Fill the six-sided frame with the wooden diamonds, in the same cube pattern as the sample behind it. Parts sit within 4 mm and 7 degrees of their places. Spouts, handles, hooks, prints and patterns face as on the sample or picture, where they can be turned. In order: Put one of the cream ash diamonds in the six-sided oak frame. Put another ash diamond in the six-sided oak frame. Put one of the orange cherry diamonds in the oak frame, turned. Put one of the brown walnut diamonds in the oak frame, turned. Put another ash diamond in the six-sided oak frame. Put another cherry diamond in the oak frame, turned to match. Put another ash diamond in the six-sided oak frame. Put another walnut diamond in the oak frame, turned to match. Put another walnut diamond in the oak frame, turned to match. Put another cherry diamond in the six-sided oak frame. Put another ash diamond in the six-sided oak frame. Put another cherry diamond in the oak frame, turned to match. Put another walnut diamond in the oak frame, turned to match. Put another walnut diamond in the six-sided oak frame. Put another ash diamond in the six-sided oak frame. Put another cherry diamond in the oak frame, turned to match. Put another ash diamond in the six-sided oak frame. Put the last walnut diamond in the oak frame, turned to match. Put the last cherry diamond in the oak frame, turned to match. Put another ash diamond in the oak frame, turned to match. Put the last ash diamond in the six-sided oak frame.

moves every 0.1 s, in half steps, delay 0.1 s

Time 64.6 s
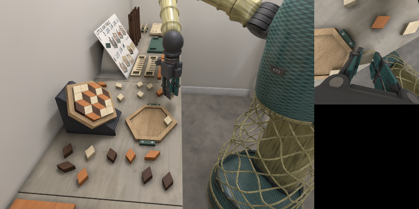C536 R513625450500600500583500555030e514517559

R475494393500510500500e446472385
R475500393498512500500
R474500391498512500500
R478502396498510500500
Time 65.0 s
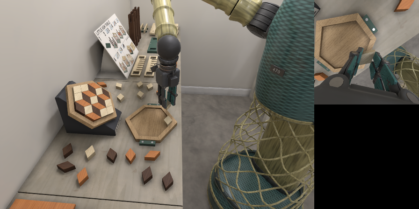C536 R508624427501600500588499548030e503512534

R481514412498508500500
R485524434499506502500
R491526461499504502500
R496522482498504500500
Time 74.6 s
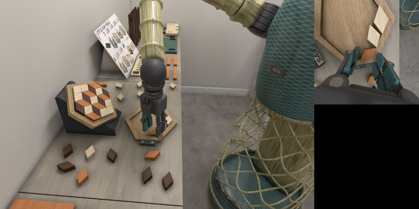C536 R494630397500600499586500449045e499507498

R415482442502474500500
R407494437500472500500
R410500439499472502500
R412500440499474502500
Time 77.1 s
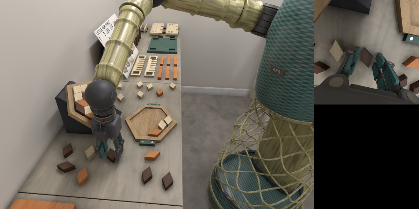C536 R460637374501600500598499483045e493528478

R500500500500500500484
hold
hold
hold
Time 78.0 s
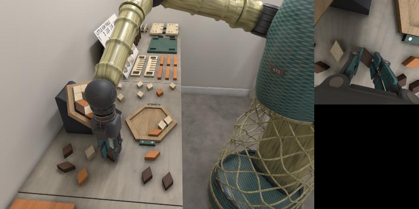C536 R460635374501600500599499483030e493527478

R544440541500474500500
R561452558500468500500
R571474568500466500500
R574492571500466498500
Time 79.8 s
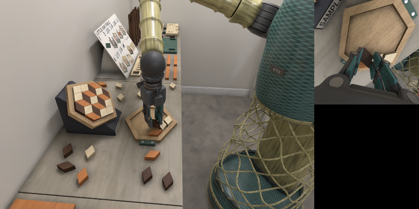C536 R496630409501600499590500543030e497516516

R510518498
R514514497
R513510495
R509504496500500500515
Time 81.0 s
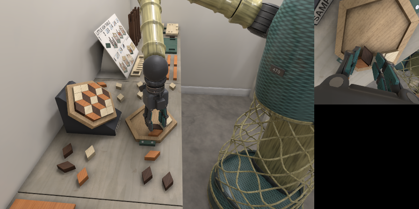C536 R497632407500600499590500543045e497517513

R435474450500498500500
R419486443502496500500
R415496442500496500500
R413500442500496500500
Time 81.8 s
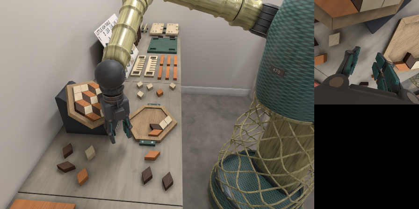C536 R464627385501600500588499548045e493523494

R406502460500498502500
R419508470499496502500
R435512478
R458512489
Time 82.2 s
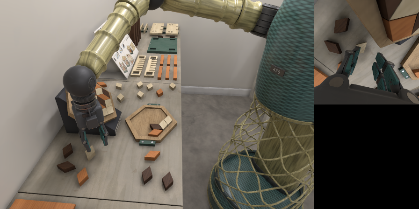C536 R444629376502600500587499550045e492532480

R481512496
R494506499
R498500500500500502500
hold
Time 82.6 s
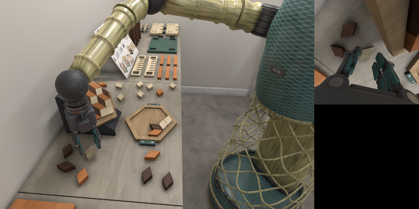C536 R441630376501600500587499550045e491534478

hold
R500510498
R500522498
R500530500
R500530500
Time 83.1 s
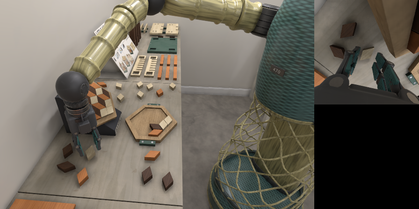C536 R441632376501600500587500550045e491535478

R500522500
R502512500
R502504500
hold
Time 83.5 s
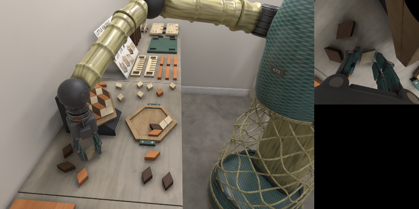C536 R441637376501600500587500550045e491538477

R500500500500500500484
hold
hold
hold
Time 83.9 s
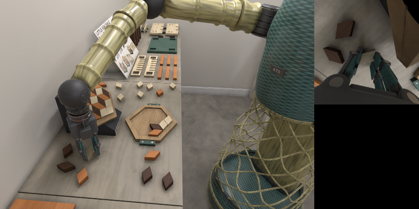C536 R441638376501600500587500550030e491538477

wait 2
R502488500500500500490
R506474501500500500490
R522452507500500500490
R542440515
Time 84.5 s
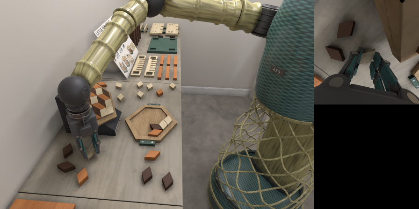C536 R442634376501600500587500550030e491537478

R566446528500502500500
R585462540
R592480550501504498500
R593494554501504498500
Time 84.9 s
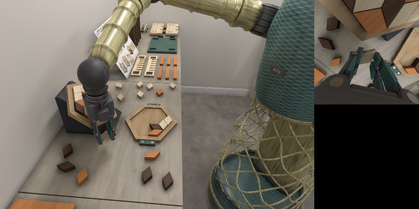C536 R459624385499600500588501548030e493523492

R592500559
R591500565500502498500
R586500568500504498500
R585502573501504498500
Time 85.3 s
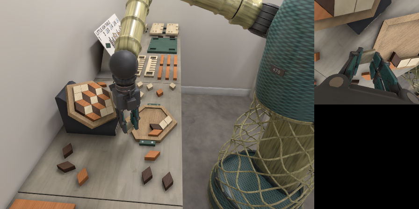C536 R476624397499600499588501547030e495518504

R583502573
R581500574501504498500
R577500576
R573504575
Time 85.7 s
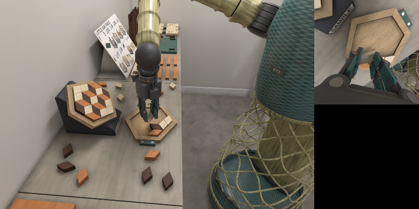C536 R496624415500600499590501544030e500513523

R560516564501502498500
R545526551
R526528531
R511522514500502500500
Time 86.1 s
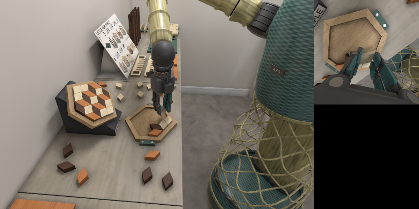C536 R505628426500600500590500543030e502514533

R505514505
hold
hold
hold
R501508498
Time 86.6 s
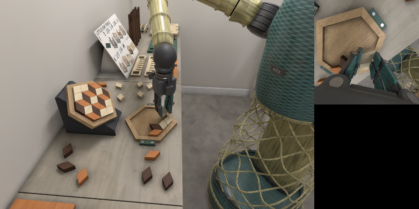C536 R506630427500600500590500543030e502515533

R503514495
R505516495
R505514495
R505508497
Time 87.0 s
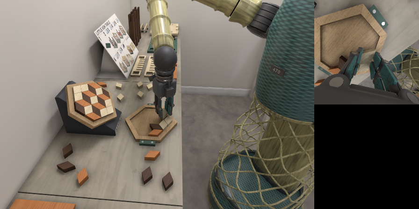C536 R506632426500600500590500543030e501516531

R506504499500500500515
hold
hold
hold
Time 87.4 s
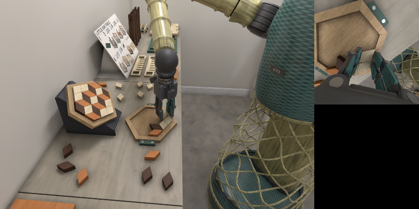C536 R507634426500600500590500543044e501516530

hold
hold
R499486506
R498472519
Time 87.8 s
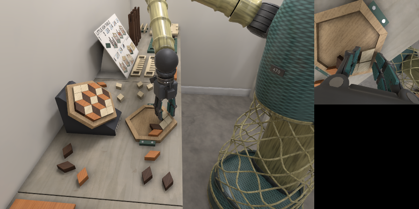C536 R507633426500600500590500543045e501516530

R497466548500502500500
R495472575500504500500e535504590
R493484592500506500500e543516605
R492496598502506500500e547522606
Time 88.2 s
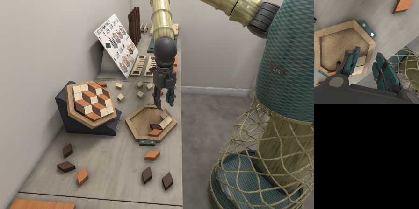C536 R506627441500600499592500540045e508516549

R492500598502506500500
R492500596
R494500596502504500500
R491502594502506500500
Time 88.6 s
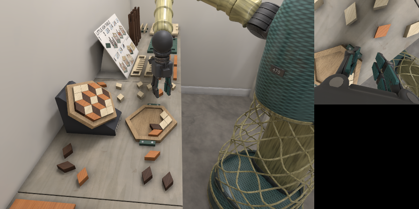C536 R504627459500600499593500538045e517521566

R492506582
R495512565502504500500
R497514542
R499514521
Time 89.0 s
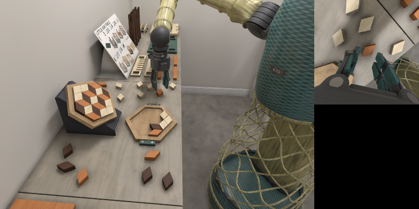C536 R502629476501600499594499534045e529530585

R500508508
hold
hold
hold
hold
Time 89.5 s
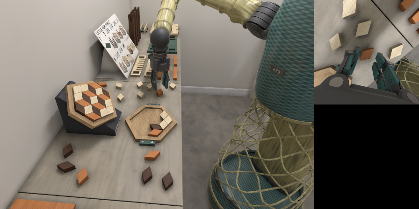C536 R502630478501600500594499534045e531532587

hold
R501500498
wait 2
R500498498
hold
R500502498
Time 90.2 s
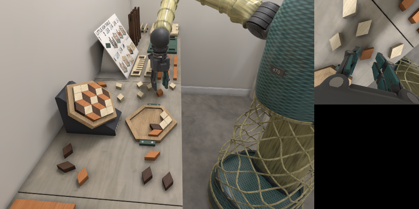C536 R502630477501600500594499534045e531532586

R502510500
R502520500
R500526500
R500526498
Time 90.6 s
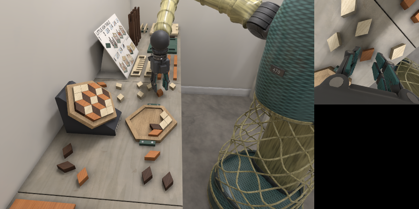C536 R502633477501600500594499534045e530532586

R500520500e496512501
R502512500
hold
hold
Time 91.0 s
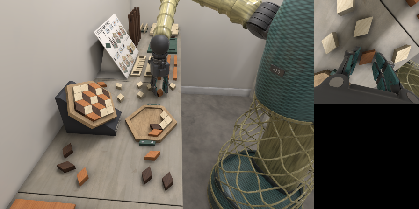C536 R502637477501600500594499534045e529534585

R500498498500500502484
hold
R500500500
hold
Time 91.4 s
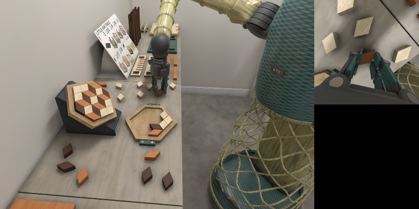C536 R502637477500600500594500534030e529534585

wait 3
R501484496500502500490
R500466490500506500490
R498448472500516500490
R496442449500528500500
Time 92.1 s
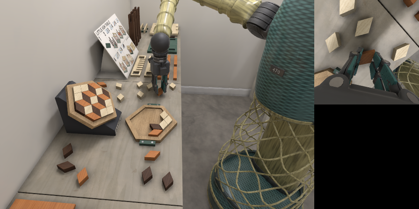C536 R502634476500600500595500532030e529533585

R494452430500534500500
R493470419500536498500
R492486414500536500500
R492494412498536500500
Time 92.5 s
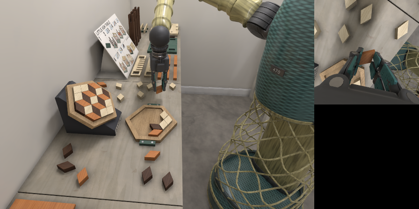C536 R501624463500600500600500509030e521522573

R493500409498536500500
R494500411498536500500e454478410
R494500411498538500500e458482409
R491500410498538500500e463484410
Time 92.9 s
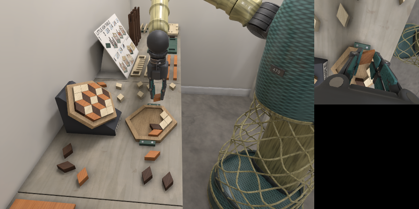C536 R499623441500600500598500478030e508513546

R492502412498536500500
R493506415498534500500
R494516432500530500500
R496522448500524500500
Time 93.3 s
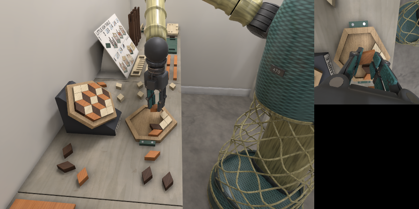C536 R498625423500600500588500453030e502511527

R497524470499518502500
R499518486499510502500
R499510496498504500500
hold
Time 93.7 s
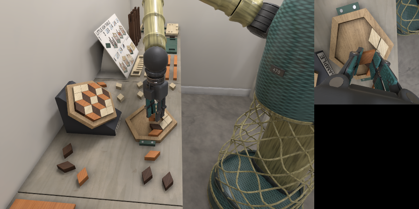C536 R498629417500600500583500444030e500511521

hold
hold
hold
hold
R502508500
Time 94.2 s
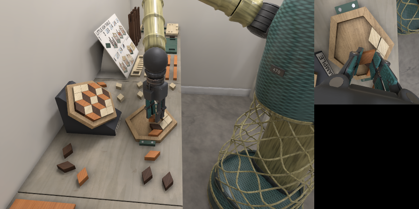C536 R497629417500600499582500443030e500512521

R505514497
R507518494
R506516492
R505510495
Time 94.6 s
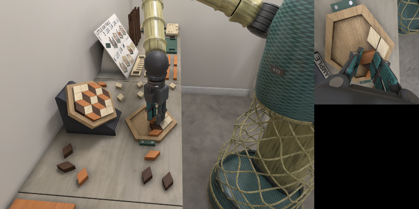C536 R499633416500600500582500443030e499513519

R503504497500500500515
R503502497
hold
hold
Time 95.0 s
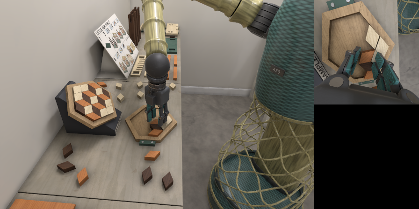C536 R499634415500600500582500443045e499514518

hold
hold
R499484506
R496470517
R488462544
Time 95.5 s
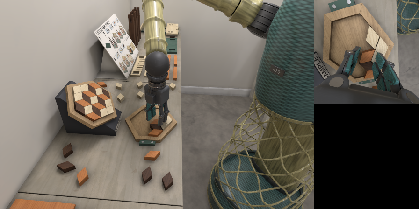C536 R499631417500600500582500443045e500512521

R481466570
R475480588
R473494595e531516597
R475498594502502500500e533522597
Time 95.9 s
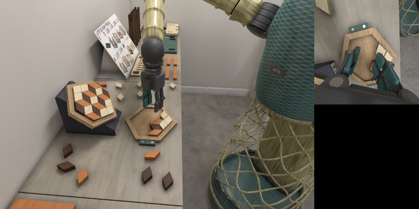C536 R494626432500600499582499443045e504511535

R475500596
R473500595
R473500595
R473500595
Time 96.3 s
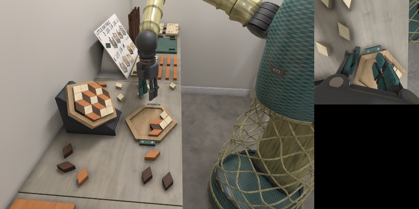C536 R488626453500600499582499443045e512516557

R473500595
R473498597
R475498594
R475500594e554546574
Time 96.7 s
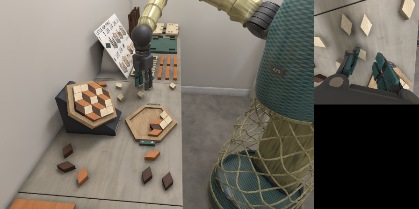C536 R481626476500600499582499443045e526525580

R474502592e552550566
R477510579
R482516562502502501500
R488520538
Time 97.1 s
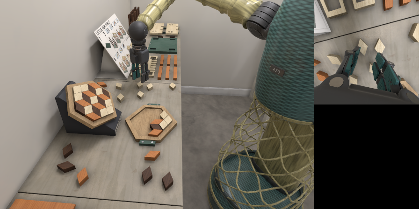C536 R476628493500600499582499442045e536535592

R496518517
hold
R500502500
R500498498500500500500
